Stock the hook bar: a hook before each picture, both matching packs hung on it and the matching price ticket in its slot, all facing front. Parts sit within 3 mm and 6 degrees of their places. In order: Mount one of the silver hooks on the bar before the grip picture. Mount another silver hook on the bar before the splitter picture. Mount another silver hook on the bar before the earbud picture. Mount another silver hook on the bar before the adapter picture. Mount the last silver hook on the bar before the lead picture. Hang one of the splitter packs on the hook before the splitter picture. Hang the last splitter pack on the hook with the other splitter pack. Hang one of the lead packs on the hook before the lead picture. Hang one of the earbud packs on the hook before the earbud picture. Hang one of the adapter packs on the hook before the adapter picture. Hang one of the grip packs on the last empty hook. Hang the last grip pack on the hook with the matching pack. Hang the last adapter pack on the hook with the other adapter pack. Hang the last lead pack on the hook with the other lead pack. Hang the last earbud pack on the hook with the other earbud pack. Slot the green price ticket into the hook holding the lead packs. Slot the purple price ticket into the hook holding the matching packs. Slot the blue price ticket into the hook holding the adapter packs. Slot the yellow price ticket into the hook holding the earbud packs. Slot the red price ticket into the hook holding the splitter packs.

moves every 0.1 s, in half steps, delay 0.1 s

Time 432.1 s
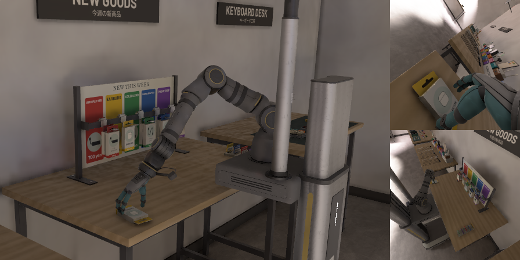C513 R456643602488598513427500431070t512498605i518581605m503580605e517544662

R501518502
R501508502
hold
Rt500502500i500497500m500497500
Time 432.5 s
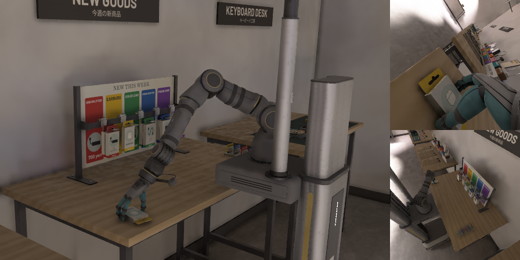C513 R456647602488598513427500431070t512498605i518581605m503580605e516547661

Rt500504500i500495500m500495500
Ri500495500
Rt500503500i500495500m500495500
Rt500503500i500495500m500495500
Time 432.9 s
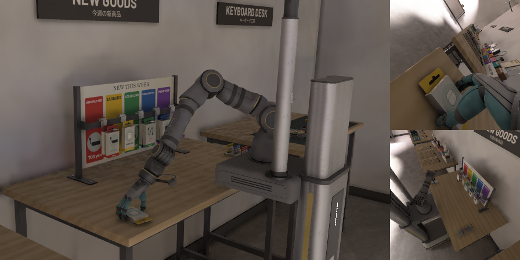C513 R456647602488598513427500431062t512501605i518576605m503576605e515547661

Rt500503500i500495500m500495500
Rt500504500i500495500m500495500
Rt500499500i500499500m501500500
Rt500505500i500497500m500499500
Rt501512500i499494500m500497499
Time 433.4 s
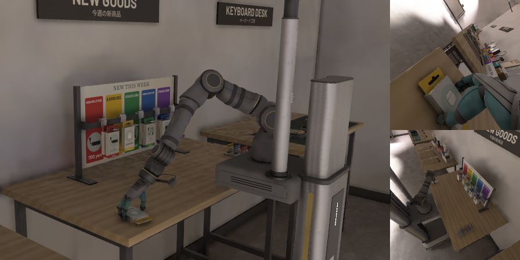C513 R456647602488598513427500431056t513503605i518571605m503571605e515547662

R501496502t501516499i499490499m500495499
R501488502
R501476502t500516499i500489499m500493499
R501460502
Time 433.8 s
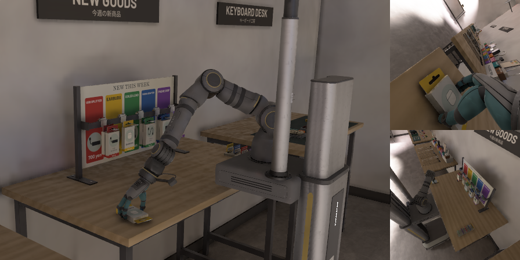C513 R456647602488598513427500431053t513505605i517570605m503571605e516547662

R501448502
R501446502
R500454503
R500470503
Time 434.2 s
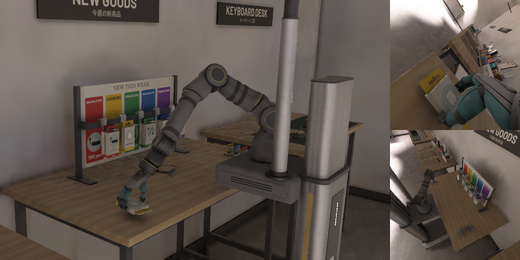C513 R456639602488598513427500431053t512505605i518570605m503570605e519542662

hold
hold
hold
R502484506503498500500
